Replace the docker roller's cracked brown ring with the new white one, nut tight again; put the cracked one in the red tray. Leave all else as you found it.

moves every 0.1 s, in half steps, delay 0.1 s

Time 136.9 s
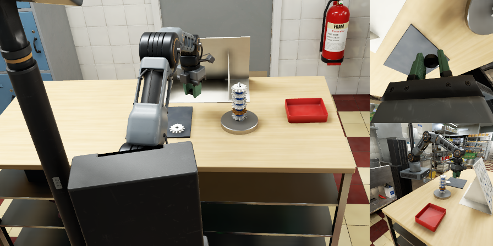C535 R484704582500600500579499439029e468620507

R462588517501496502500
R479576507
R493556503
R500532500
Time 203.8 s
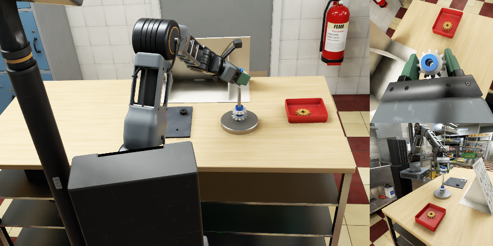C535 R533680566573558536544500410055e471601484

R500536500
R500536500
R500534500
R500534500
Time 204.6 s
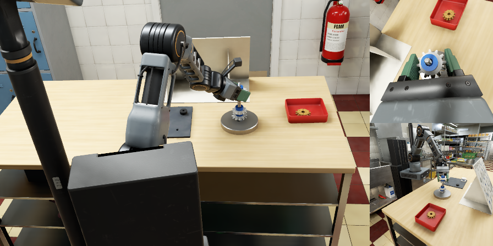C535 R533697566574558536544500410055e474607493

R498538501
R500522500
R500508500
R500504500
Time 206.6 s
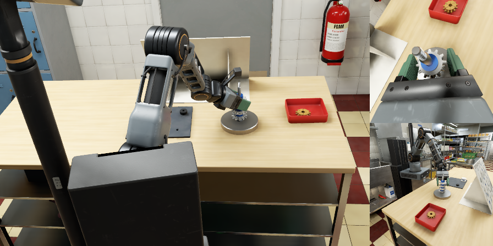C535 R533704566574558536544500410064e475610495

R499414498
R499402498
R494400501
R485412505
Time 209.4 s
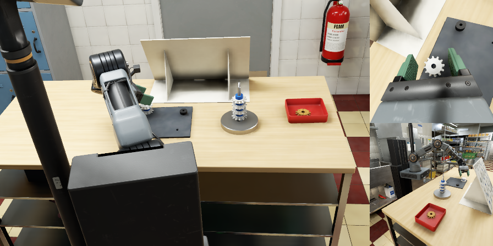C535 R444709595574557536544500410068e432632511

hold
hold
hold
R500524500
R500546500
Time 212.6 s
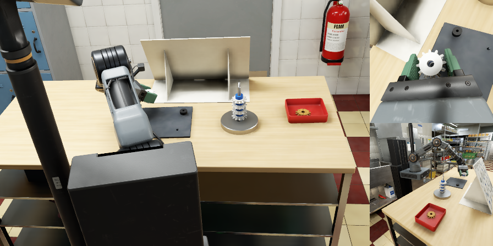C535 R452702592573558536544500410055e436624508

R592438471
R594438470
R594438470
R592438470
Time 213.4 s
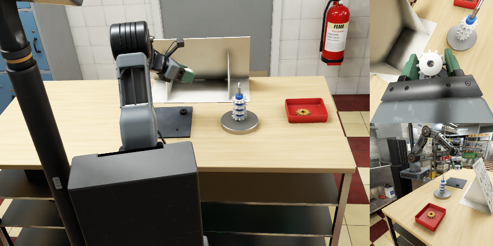C535 R491677580573558536544500410055e455603490

R604466467
R606476467
R607486466
R607494466
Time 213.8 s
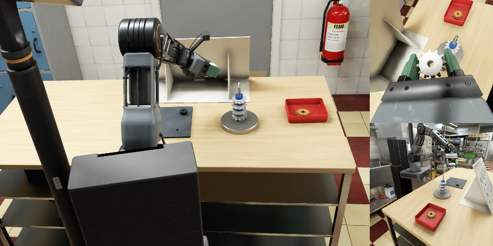C535 R513672573573558536544500410055e463599483

R601498466
R587500470
R561506480
R533512490
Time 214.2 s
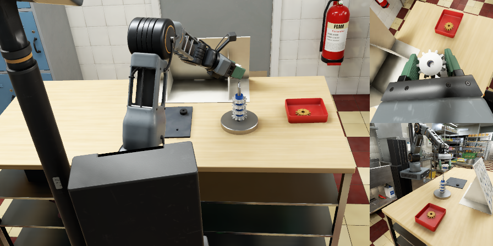C535 R531672567573558536544500410055e469598481

R512514497
R502510499
R500506500
hold
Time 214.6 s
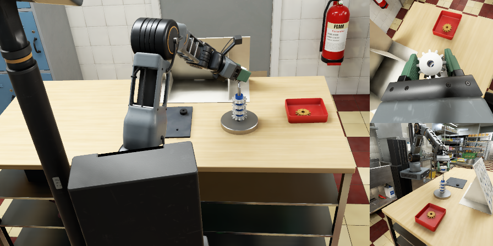C535 R533675566573558536544500410055e470599482

hold
R500500500
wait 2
R500516500
R498530501
R498538501
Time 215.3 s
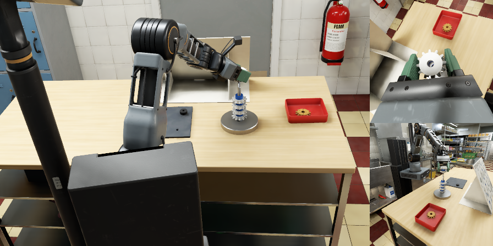C535 R533677566574558536544500410055e471600483

R498536501
R499536498
R500536500
R500534500
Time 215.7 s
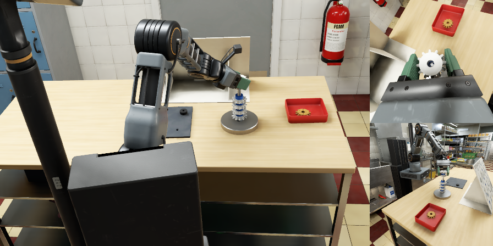C535 R533685566574557536544500410055e472603487

R500532500
R500526500
R500518500
hold
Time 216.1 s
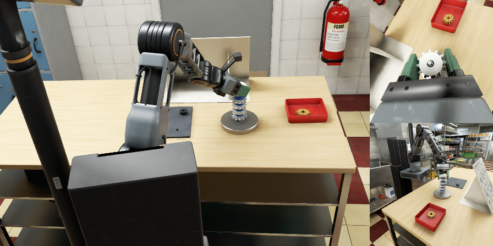C535 R533691567574557536544500410055e473605490

R500504500
hold
hold
R500502500
R500504500
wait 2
R500504500500500500515
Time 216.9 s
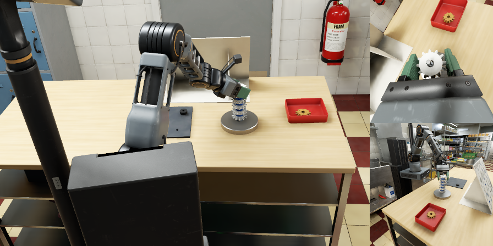C535 R533692566574557536544500410055e473605490

R500504500500500500509
hold
hold
hold
hold
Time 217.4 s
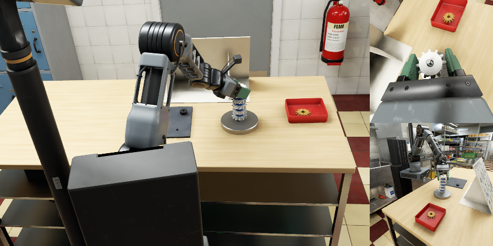C535 R533692566574557536544500410064e473605490

hold
hold
R500472500
R500444500
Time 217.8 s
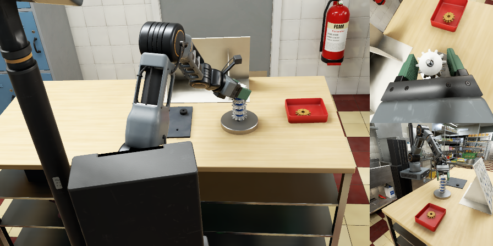C535 R533691567574557536544500410064e473604489

R494422501499498503500
R486424504496496506500
R470448511493492514500
R452480519487490521500
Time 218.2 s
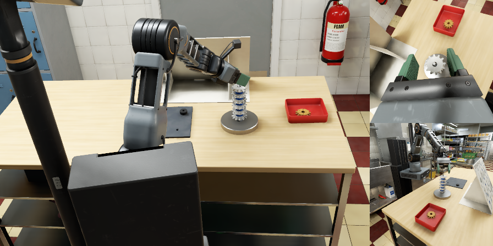C535 R530676567570562537547500412064e470599482

R439500525483486527500
R432508525482484530500
R432514524481482530500
R430526524480482529500
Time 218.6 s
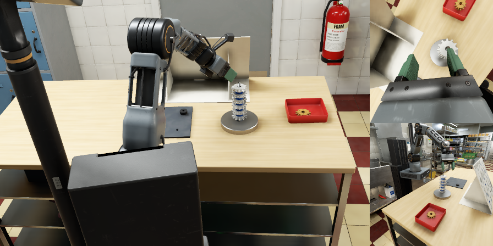C535 R516677572552578535556500417064e468599482

R430540524480482529500
R432550524478482529500
R431562522477482528500
R431572522476482526500
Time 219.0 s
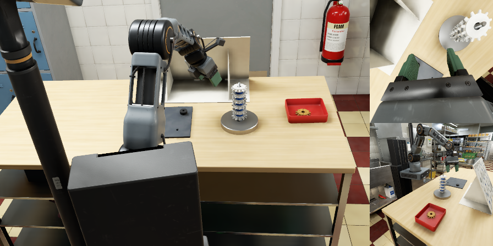C535 R502687578531591527566500425064e467603490

R431578522476484526500
R431578522475484527500
R433576521474482525500
R435572520475482522500
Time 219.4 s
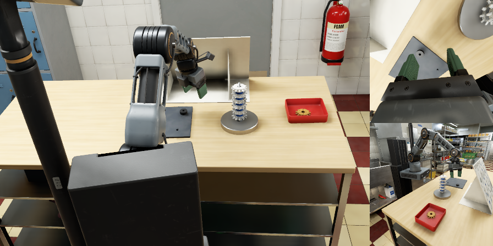C535 R487703582511599512575500434064e467614502

R444564518479486518500
R455554513484490514500
R475542507491494508500
R490532502
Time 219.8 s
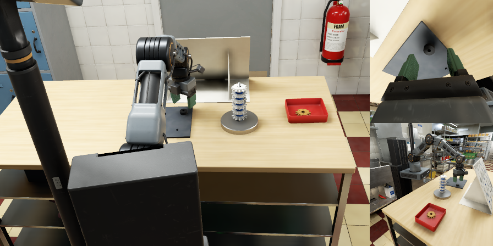C535 R478715585501600500580500440064e466624510

R500520500
R500512500500500500500
hold
R500504500
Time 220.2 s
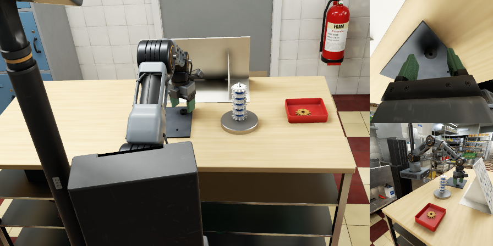C535 R478718585500600500580500440064e466626511

hold
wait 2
R500514500500500500478
R500528500
R500532500
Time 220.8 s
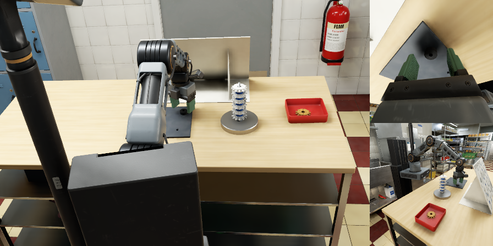C535 R478720585500600500580500440064e466627512

R500524500
R500516500
R501508502
R500504500
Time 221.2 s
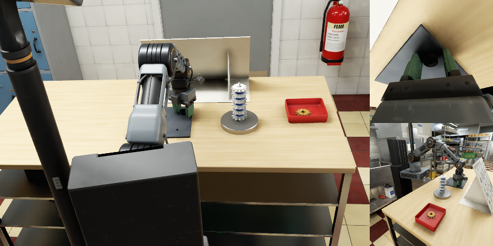C535 R478725585500600500580500440042e466629513

R500502500
hold
hold
R500502500500500500477
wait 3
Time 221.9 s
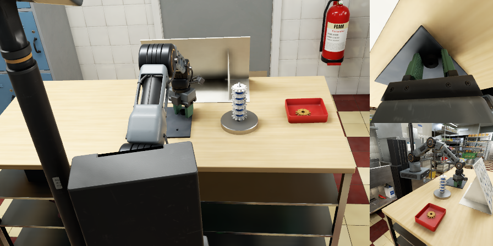C535 R478725585500600500580500440033e466629513

hold
hold
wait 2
R502476499
R504448498
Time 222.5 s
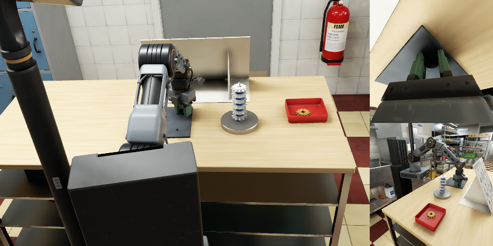C535 R478725585500600500580500440029e466629513

R516420493500502500500
R533410486
R550408480500504500500
R560410478500506500500
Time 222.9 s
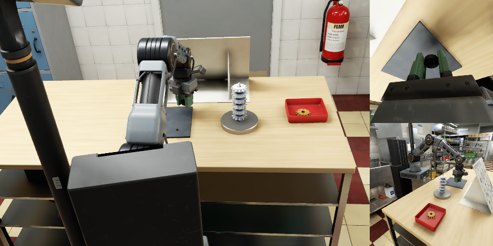C535 R482708583500600500580500439029e468620506

R566414475500506500500
R566416475498506501500
R566416475498506501500
R566416475499506498500
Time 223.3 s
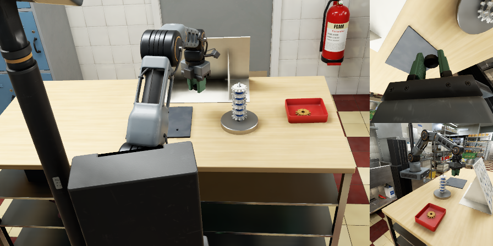C535 R496690578500600500577500436029e473613499

R571424473499506498500
R578434470500506500500
R588454468500508500500
R596474464500508500500
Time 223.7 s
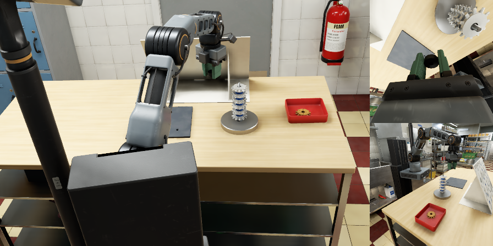C535 R511675572500600500574500433029e479610494

R588492468500508500500
R576500473500508500500
R546508484
R522514490
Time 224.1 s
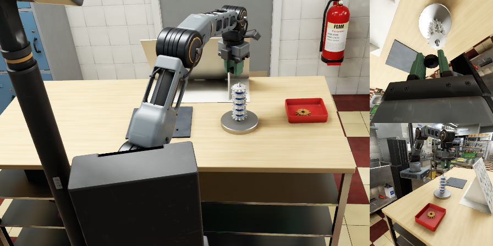C535 R527673566499600501570501429029e484612493

R505514498499500498500
R502510499
hold
R500502500
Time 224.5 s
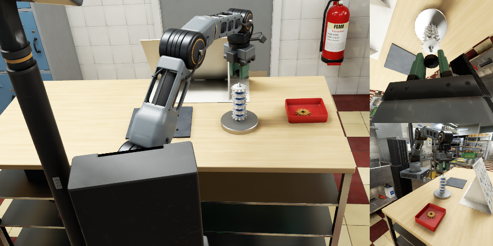C535 R530676565500600500570500428029e486613493

hold
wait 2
R497520499
R497540499
R500546500
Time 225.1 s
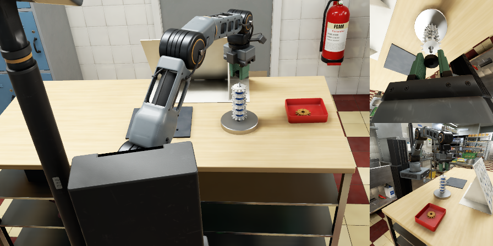C535 R530677565500600500570500428029e486613493

R500536500
R499522498
R500514500
hold
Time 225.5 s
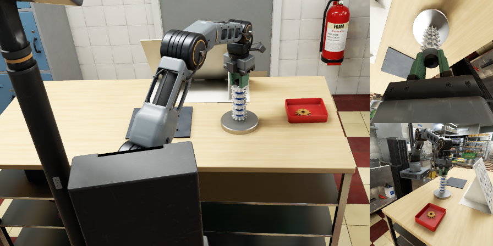C535 R530685565500600500570500428029e486614494

R502506499498508501500
R502508499500546500500
R501508497500590500500
R501508497500614500500
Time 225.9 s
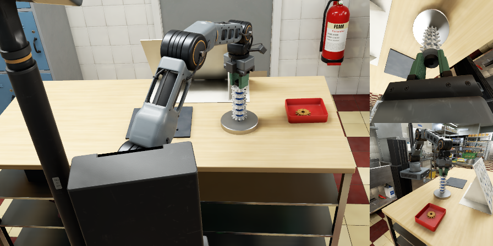C535 R530685565500600500553500415029e486614495

R501508497500618500500
R501508497500618500500
R501508497500620500500
R501508497500620500500
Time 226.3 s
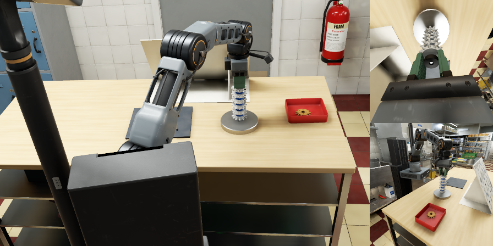C535 R530685565500600500473500404029e486614495

R501508497502618499500
R501508497502618499500
R501508497502620499500
R498508496500620500500
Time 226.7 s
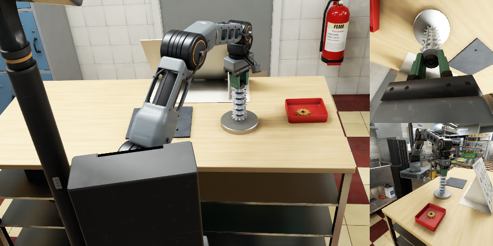C535 R530685565500600500410500456029e486614495

R498508496500620500500
R498508496500618500500
R498508496500618500500
R498508496500618500500
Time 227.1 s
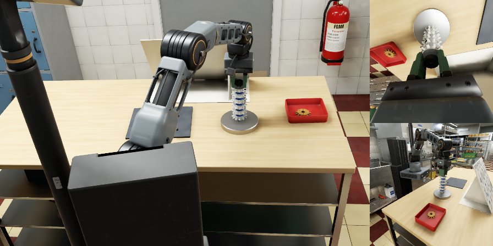C535 R530685565500600500407500538029e486614494

R499508498500620500500
R499506498500620500500
R499506498500620500500
R499506498500618500500
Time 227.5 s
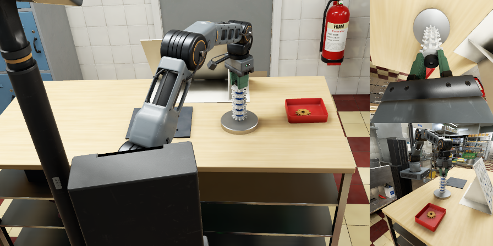C535 R530685565500600500467500594029e486614495

R499506498500618500500
R499506498500620500500
R499506498502620499500
R499506498502620499500
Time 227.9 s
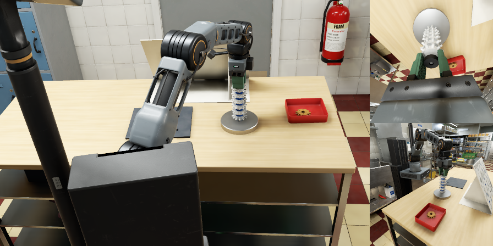C535 R530685565500600500548500587029e486614495

R500506500502618499500
R500506500500618500500
R500506500500612500500
R500506500500574500500
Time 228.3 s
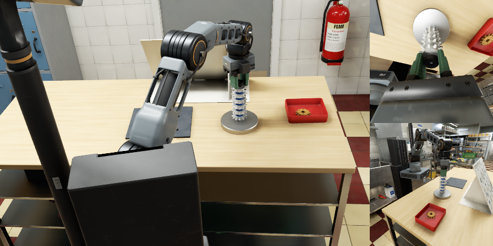C535 R530685565500600500597500523029e486614495

hold
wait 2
R500506500500500500514
R500506500500500500507
hold
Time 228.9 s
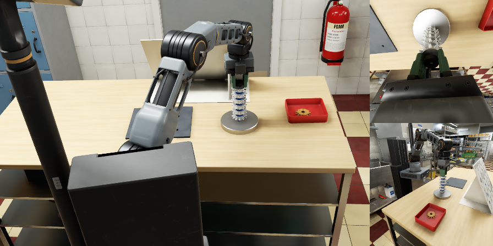C535 R530685565500600500600500501029e486614495

hold
hold
hold
R499498498500474500500
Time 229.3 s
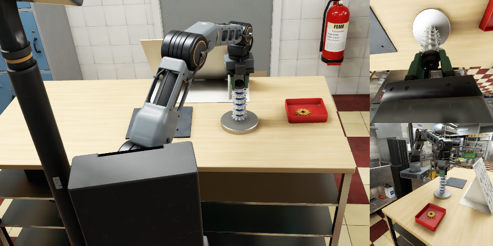C535 R530686565500600500600500501036e486615495

R500500500500428500500
R500500500500394500500
R500498500500382500500
R500498500500378500500
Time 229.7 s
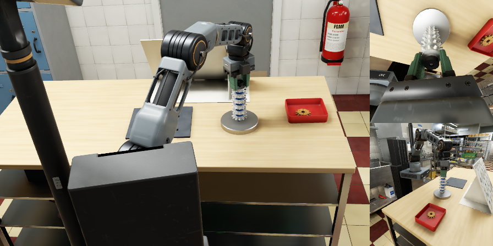C535 R530686565500600500585500552036e486614495

R500500500500378500500
R500500500498378501500
R500498500498378501500
R500500500500378500500
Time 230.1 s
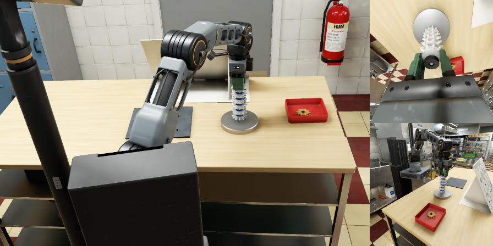C535 R530686565500600500504500600036e486614495

R500500500500378500500
R500498500498378501500
R500498500498378501500
R500500500498380501500
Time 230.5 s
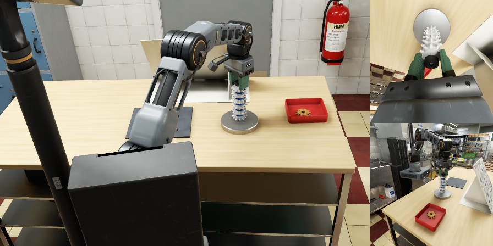C535 R530686565500600500433500575036e486614495

R500500500500380500500
R500500500500378500500
R499498498500378500500
R501498497498378501500
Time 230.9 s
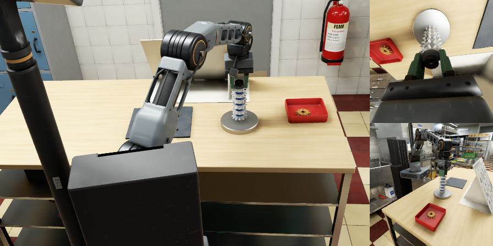C535 R529686565500600500401500486036e486614494

R500500500498378501500
R501500502498378501500
R500500500500378500500
R500498500500378500500
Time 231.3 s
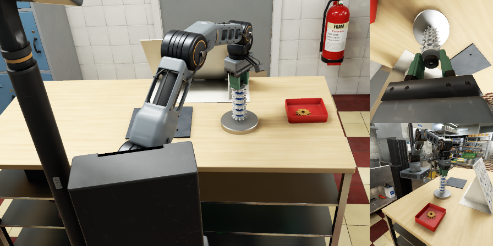C535 R530685565500600500447500415036e486614495

R500498500500380500500
R500500500500380500500
R499500498498378501500
R500500500498404501500
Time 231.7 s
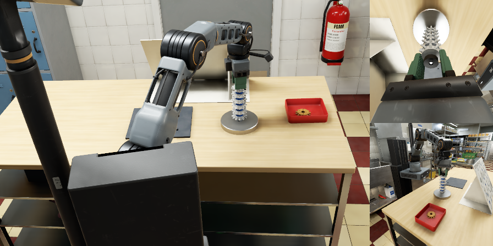C535 R530685565500600500531500405036e486614494

R500500500500450500500
R500500500
hold
hold
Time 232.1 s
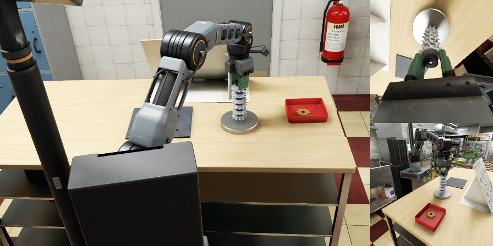C535 R530685565500600500551500414036e486614494

R500500500500500500483
hold
hold
hold
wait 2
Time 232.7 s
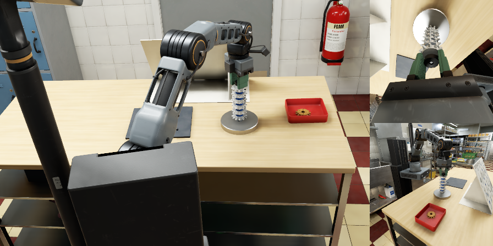C535 R529685565500600500551500414029e486614494

R502500499500528500500
R502500499500574500500
R502500499500608500500
R501500497500620500500
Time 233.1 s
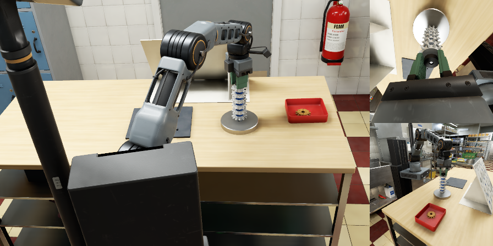C535 R529685565500600500520500402028e486614495

R501500497500622500500
R501500497502622499500
R501500497502622499500
R501500497502622499500
